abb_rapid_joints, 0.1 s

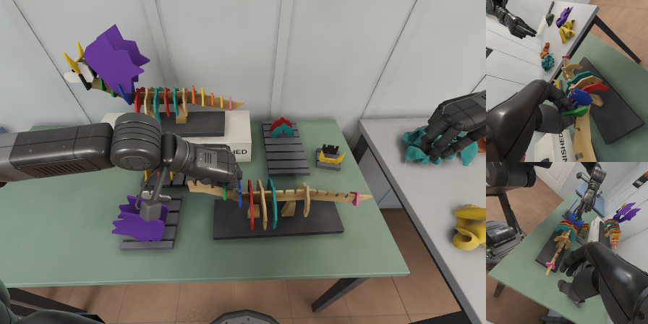R joints 102 49 -97 64 136 -95 -89, 493 -297 1067, -2 5 -100, -29 96 5, 13, tips 15 33 124, 24 61 126, 6 61 125, -10 40 66, -22 39 60. L joints 76 66 -78 136 68 -49 -6, 371 138 985, 35 2 -94, -26 96 -8, 2, tips 15 -39 125, 24 -55 125, 7 -55 125, -10 -42 56, -22 -42 51. Torso joints 311. Base. Head 14 46. Camera 82 19 1400, 65 16 -74, 24 -97 -1
T_ROB_R: MoveAbsJ [102.3,49.2,-96.5,63.8,135.7,-95.1,-88.8], vmax, fine, tool0;
T_ROB_R: g_MoveTo 12.7;
T_ROB_R: Set_thumb [15.2,33.0,124.0];
T_ROB_R: Set_index [23.6,60.7,125.5];
T_ROB_R: Set_middle [6.1,60.8,125.2];
T_ROB_R: Set_ring [-9.9,40.3,65.9];
T_ROB_R: Set_little [-21.7,38.9,59.8];
T_ROB_L: MoveAbsJ [75.5,66.2,-78.1,136.3,67.8,-49.4,-6.1], vmax, fine, tool0;
T_ROB_L: g_MoveTo 1.5;
T_ROB_L: Set_thumb [14.6,-38.8,124.9];
T_ROB_L: Set_index [24.2,-55.2,125.1];
T_ROB_L: Set_middle [7.0,-55.4,125.4];
T_ROB_L: Set_ring [-9.9,-42.3,55.9];
T_ROB_L: Set_little [-21.9,-42.0,51.1];
Set_torso [310.8];
Set_base [0.0,0.0,0.0];
Set_head [13.8,46.5];

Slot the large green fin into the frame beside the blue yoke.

T_ROB_R: g_MoveTo 13.0;
T_ROB_R: Set_thumb [15.3,33.0,124.0];
T_ROB_R: Set_ring [-9.9,40.2,65.7];
T_ROB_R: Set_little [-21.4,38.8,59.3];
T_ROB_L: MoveAbsJ [75.6,66.1,-78.1,136.1,68.0,-49.5,-6.2], vmax, fine, tool0;
T_ROB_L: g_MoveTo 3.4;
T_ROB_L: Set_thumb [14.5,-38.6,124.6];
T_ROB_L: Set_index [24.2,-57.2,125.0];
T_ROB_L: Set_middle [7.0,-57.4,125.4];
T_ROB_L: Set_ring [-10.4,-41.8,56.5];
T_ROB_L: Set_little [-21.5,-42.1,50.9];
